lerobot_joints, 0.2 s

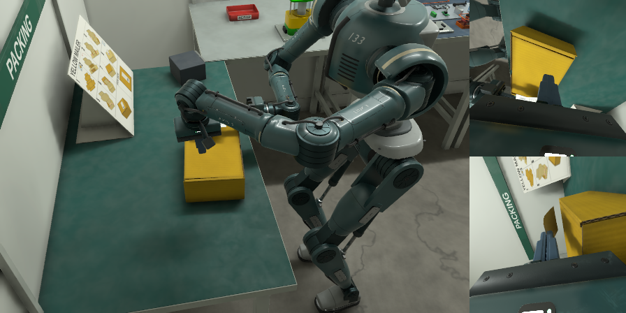R joints 31 26 -83 115 -56 -87 -3, 448 -60 931, 100 -5 0, 0 1 -100, 0. L joints 88 30 -86 75 101 -86 -47, 538 124 981, -8 -24 -97, 100 -2 -8, 0. Torso joints 402. Base. Camera 607 987 1737, -13 -73 -67, -98 19 -1
{"right_j1.pos": 30.7, "right_j2.pos": 25.9, "right_j3.pos": -82.7, "right_j4.pos": 115.5, "right_j5.pos": -56.2, "right_j6.pos": -87.3, "right_j7.pos": -2.6, "right_grip.pos": 0, "left_j1.pos": 88.4, "left_j2.pos": 30.4, "left_j3.pos": -86.4, "left_j4.pos": 75.0, "left_j5.pos": 101.0, "left_j6.pos": -86.2, "left_j7.pos": -46.5, "left_grip.pos": 0, "t1.pos": 402.4, "forward.pos": 0.0, "left.pos": 0.0, "turn_left.pos": 0.0}

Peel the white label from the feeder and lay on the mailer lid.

{"right_j1.pos": 31.6, "right_j2.pos": 14.8, "right_j3.pos": -83.4, "right_j4.pos": 107.3, "right_j5.pos": -56.8, "right_j6.pos": -91.0, "right_j7.pos": -5.1, "right_grip.pos": 0, "left_j1.pos": 88.4, "left_j2.pos": 30.5, "left_j3.pos": -86.3, "left_j4.pos": 75.0, "left_j5.pos": 101.1, "left_j6.pos": -86.2, "left_j7.pos": -46.5, "left_grip.pos": 0, "t1.pos": 402.3, "forward.pos": 0.0, "left.pos": 0.0, "turn_left.pos": 0.0}
